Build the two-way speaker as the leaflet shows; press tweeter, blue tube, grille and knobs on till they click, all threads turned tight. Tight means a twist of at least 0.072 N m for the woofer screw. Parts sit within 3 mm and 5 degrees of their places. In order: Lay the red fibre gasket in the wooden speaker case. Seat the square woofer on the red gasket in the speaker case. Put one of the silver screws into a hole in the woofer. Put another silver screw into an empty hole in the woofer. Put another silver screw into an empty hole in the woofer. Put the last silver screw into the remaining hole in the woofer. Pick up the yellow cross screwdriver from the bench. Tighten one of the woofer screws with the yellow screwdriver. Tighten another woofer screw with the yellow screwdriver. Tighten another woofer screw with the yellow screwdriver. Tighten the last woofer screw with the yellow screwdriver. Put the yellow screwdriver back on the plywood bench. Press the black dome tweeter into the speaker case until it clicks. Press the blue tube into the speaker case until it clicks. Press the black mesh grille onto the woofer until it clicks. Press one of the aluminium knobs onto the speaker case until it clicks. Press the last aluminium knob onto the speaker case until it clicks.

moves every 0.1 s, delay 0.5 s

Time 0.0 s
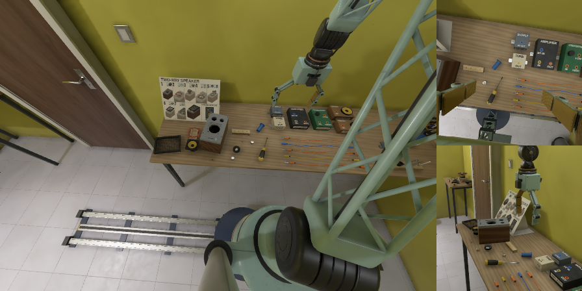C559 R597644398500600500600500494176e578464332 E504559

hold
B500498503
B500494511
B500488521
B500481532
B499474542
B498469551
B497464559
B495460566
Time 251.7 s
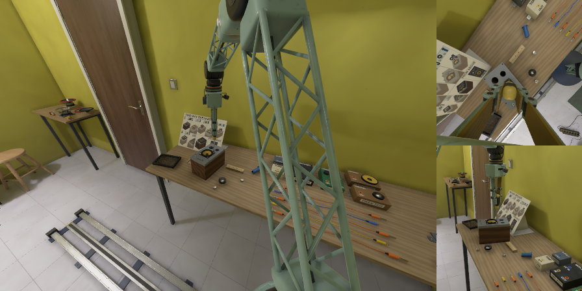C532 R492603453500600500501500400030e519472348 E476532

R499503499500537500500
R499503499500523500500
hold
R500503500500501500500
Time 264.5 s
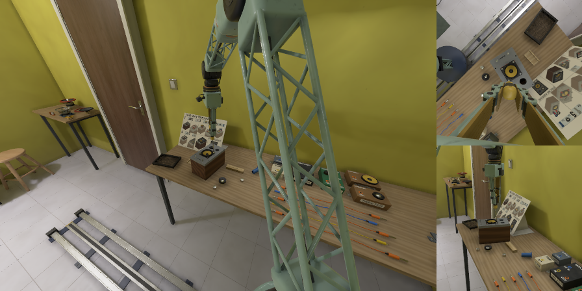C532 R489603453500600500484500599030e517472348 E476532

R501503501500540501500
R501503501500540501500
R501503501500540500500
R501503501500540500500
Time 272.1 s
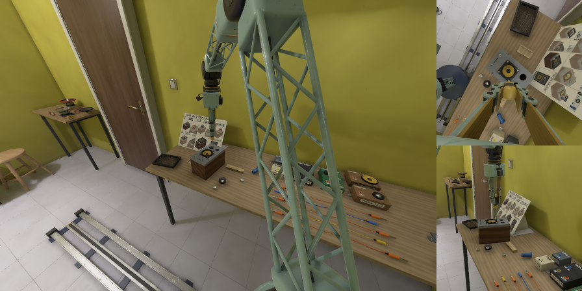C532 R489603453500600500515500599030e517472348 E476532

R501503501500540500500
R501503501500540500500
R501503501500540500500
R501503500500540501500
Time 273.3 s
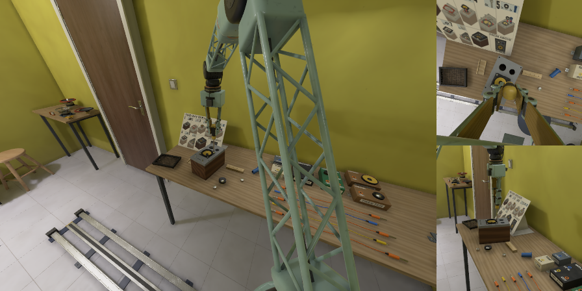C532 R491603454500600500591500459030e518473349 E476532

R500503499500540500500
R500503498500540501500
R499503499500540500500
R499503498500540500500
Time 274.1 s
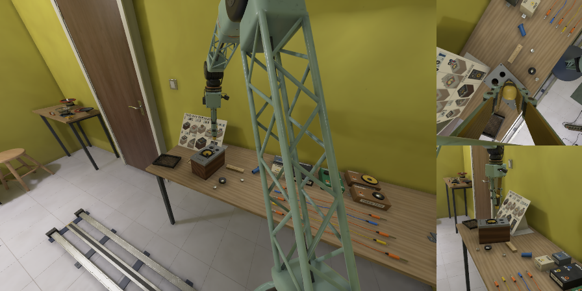C532 R492603453500600500493500400030e518472348 E476532

R498503499500529500500
R499503500500512500500
R500503500
R500503500500501500500
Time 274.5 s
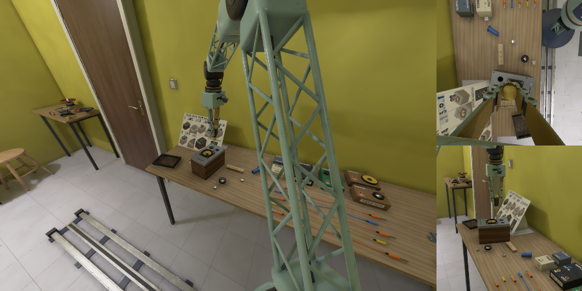C532 R492603452500600500437500422030e519472348 E476532

hold
hold
R500501500
R500497500
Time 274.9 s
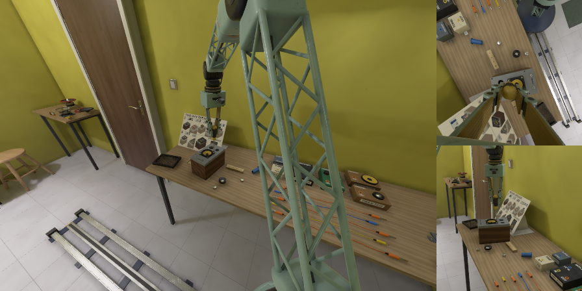C532 R491603452500600500415500447030e518472348 E476532

R500495500
hold
R500499500500489500500
R500500501500473500500
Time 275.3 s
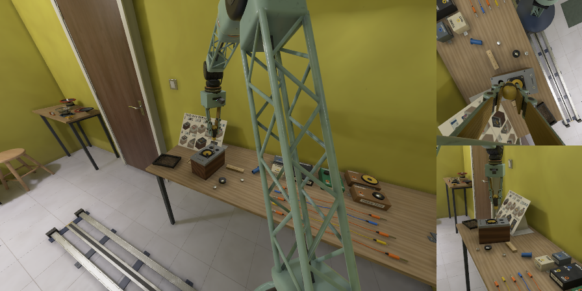C532 R491603452500600500415500448030e518471347 E476532

R501500501500464500500
R501500501500461500500
R501500501500461500500
R500500502500461500500
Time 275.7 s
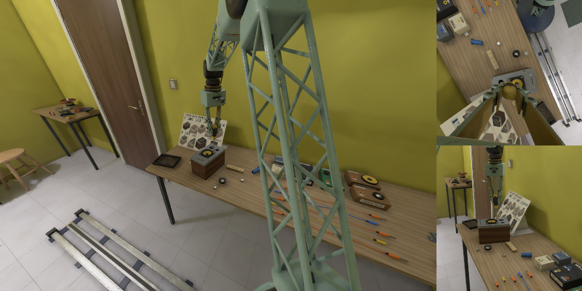C532 R491602452500600500416500446030e518471347 E476532

R500500502500461500500
R500499502500461500500
R500499502500461500500
R499500502500461500500
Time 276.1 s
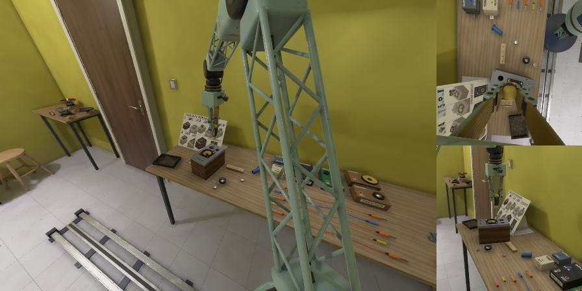C532 R491602452500600500457500410030e519471347 E476532

R499500501500461500500
R499500501500461500500
R499500501500461500500
R499500501500461500500
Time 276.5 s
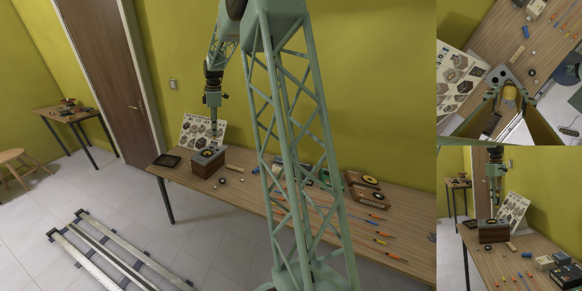C532 R492602453500600500517500401030e519472348 E476532

R498499501500461500500
R498499500500461500500
R499500500500461500500
R499500500500461500500
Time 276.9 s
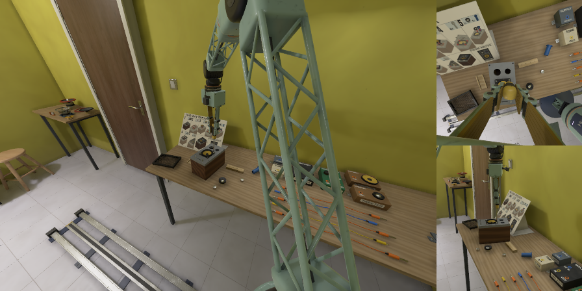C532 R491602454500600500570500429030e518472348 E476532

R498500500500461501500
R498500499500461500500
R499500499500460500500
R499500499500461500500
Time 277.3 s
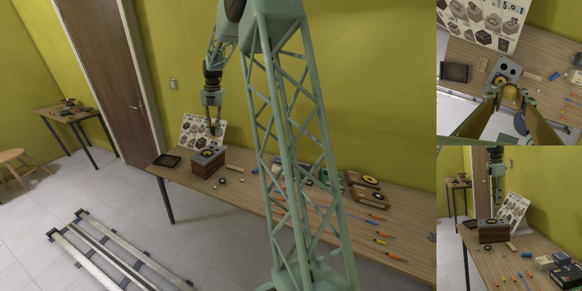C532 R490602454500600500598500482030e518472349 E476532

R499500499500461500500
R499499499500461500500
R499499499500461500500
R499500498500461500500
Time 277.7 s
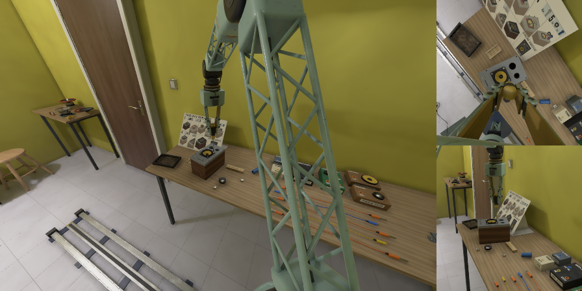C532 R490602454500600500591500542030e518472349 E476532

R500500498500461500500
R500499498500461500500
R500499499500461500500
R501500499500461500500
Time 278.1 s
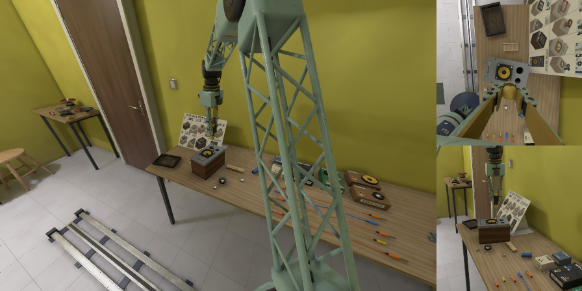C532 R489602453500600500551500586030e517472348 E476532

R501500499500461500500
R501500499500468501500
R500501499500485500500
R500503500500497500500
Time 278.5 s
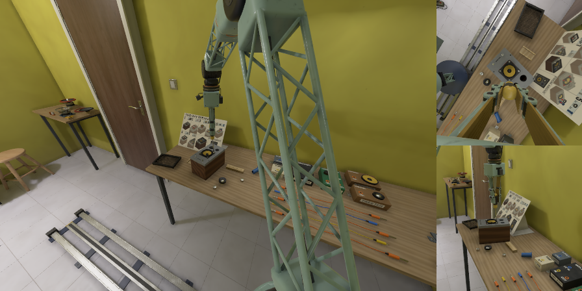C532 R489602453500600500492500600030e517472348 E476532

R500505500
R500505500500507500500
R500503500500523500500
R499503501500535500500
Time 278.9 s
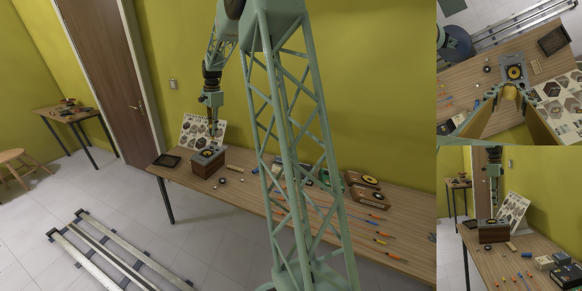C532 R489602452500600500444500583030e518471347 E476532

R500503501500540500500
R500503501500540500500
R500503501500540501500
R500503502500540501500
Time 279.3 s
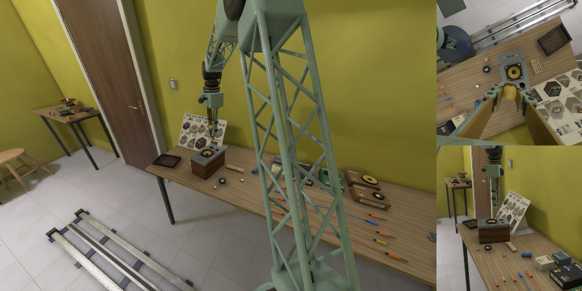C532 R489603452500600500451500587030e517472348 E476532

R500503502500540500500
R500503501500540500500
R501503501500540501500
R501503501500540501500
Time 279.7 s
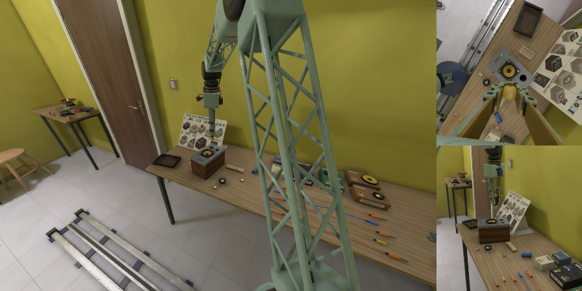C532 R489603453500600500509500600030e517472348 E476532

R501503501499540501500
R501503501500540500500
R501503500500540500500
R501503500500540501500
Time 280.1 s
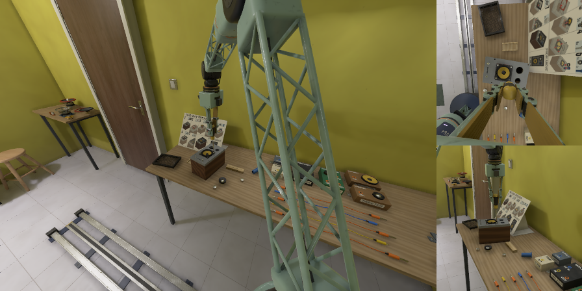C532 R489603454501600500564499577030e517472349 E476532

R502503500500540501500
R501503500500540501500
R501503500499540500500
R501503500500541500500
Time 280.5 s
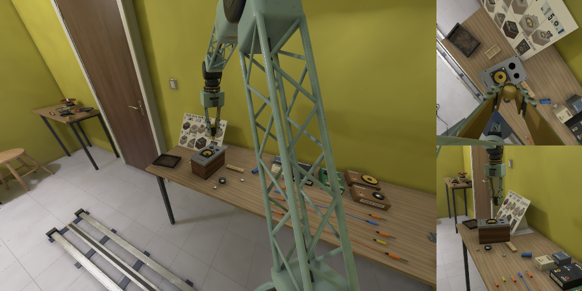C532 R490603454500600500597500526030e518472349 E476532

R501503499500540500500
R501503499500540501500
R500503499500540501500
R500503499500540500500
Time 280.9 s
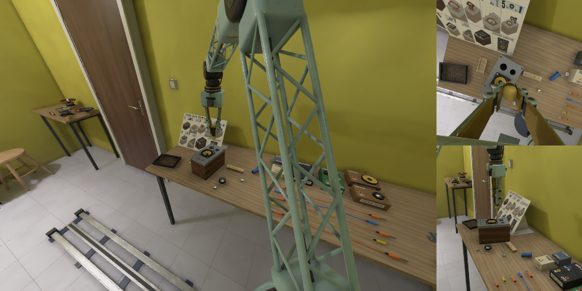C532 R491603454500600500594500466030e518472349 E476532

R500503499500540500500
R500503499500540500500
R500503498500540501500
R499503498500540500500
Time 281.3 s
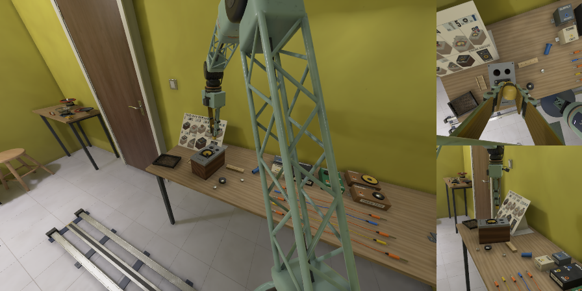C532 R492603454500600500557500418030e518472349 E476532

R499503498500540500500
R499503498500540500500
R499503499500540501500
R499503499500540500500
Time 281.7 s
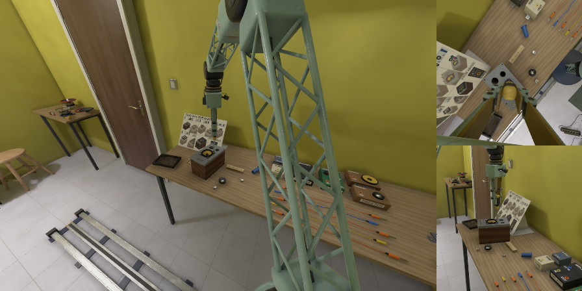C532 R492603453500600500499500400030e518472348 E476532

R499503499500535500500
R499503499501520500500
hold
R499503500500501500500
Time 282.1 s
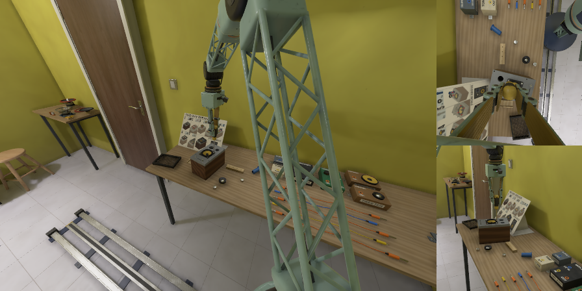C532 R491603452500600500442500418030e518472348 E476532

hold
R500502500
R500498500
R500495500
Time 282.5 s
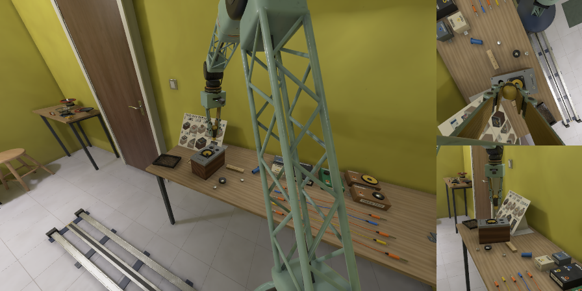C532 R491603452500600500415500448030e518471347 E476532

hold
R500499500500495500500
R500500501500480500500
R501500501500466500500
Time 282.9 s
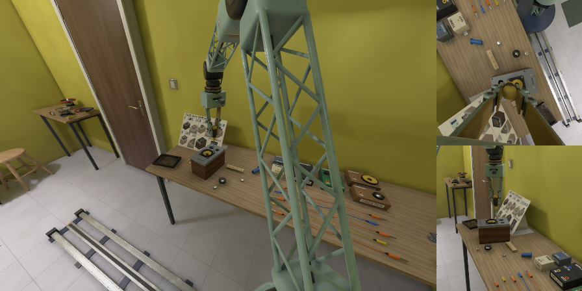C532 R491603452500600500415500448030e518471347 E476532

R501500501500461500500
R501500502500461500500
R501499502500461500500
R500500501500461500500
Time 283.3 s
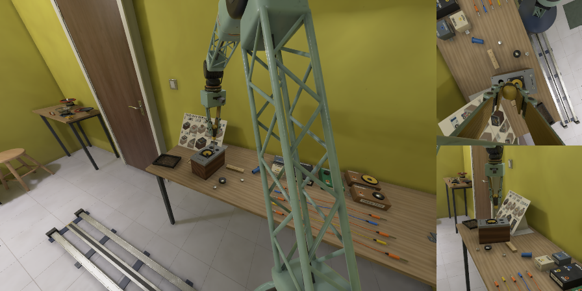C532 R491602452500600500419500442030e519471347 E476532

R500500501500461500500
R500500502500461500500
R499499502500462500500
R499500502501461500500
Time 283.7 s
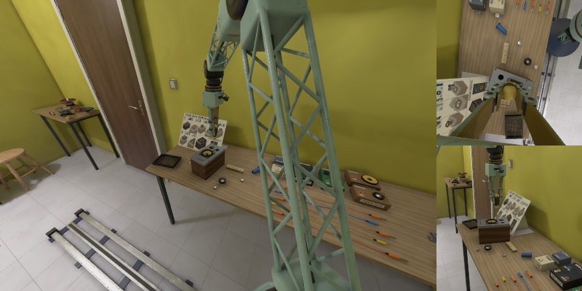C532 R492602453500600500466500406030e519471347 E476532

R499500501501461500500
R499499501500461500500
R498499501500461500500
R498500501500461500500
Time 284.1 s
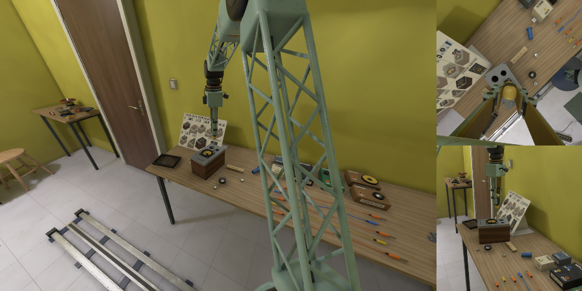C532 R492602453500600500526500403030e519472348 E476532

R499500501500461500500
R499500501500461500500
R498500500500461500500
R498500499500461500500
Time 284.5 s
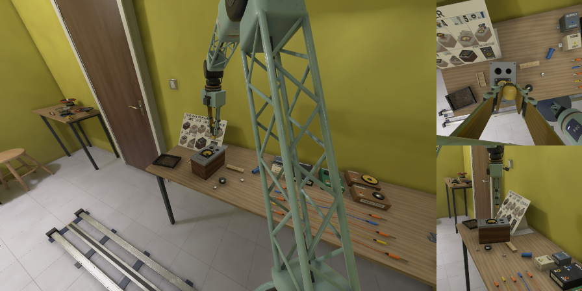C532 R491602454500600500576500435030e518472348 E476532

R498500499500461500500
R499500499500460500500
R499500499500461500500
R499499499501461500500
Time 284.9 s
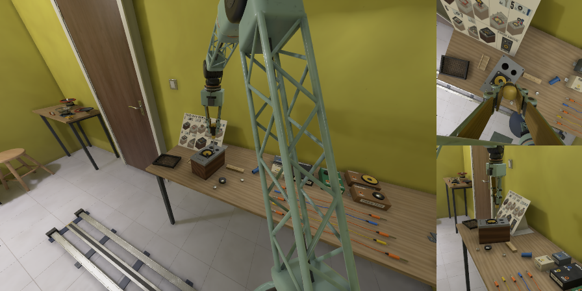C532 R490602454500600500600500491030e518472349 E476532

R499499499501461500500
R499500499500461500500
R499500499500461500500
R500500498500461500500
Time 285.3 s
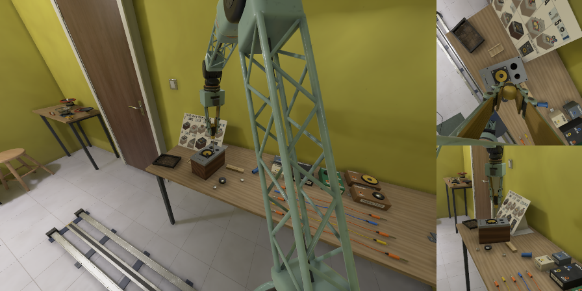C532 R490602454500600500587500550030e518472349 E476532

R500499498500461500500
R500500499500461500500
R501500498500461500500
R501499498500461500500
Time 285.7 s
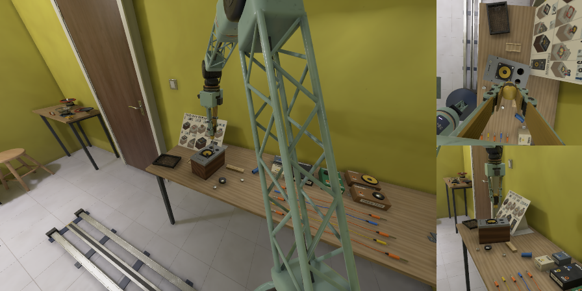C532 R489602453500600500542500591030e518472348 E476532

R501499499500464500500
R500501499500478500500
R500503500500492500500
R500504500
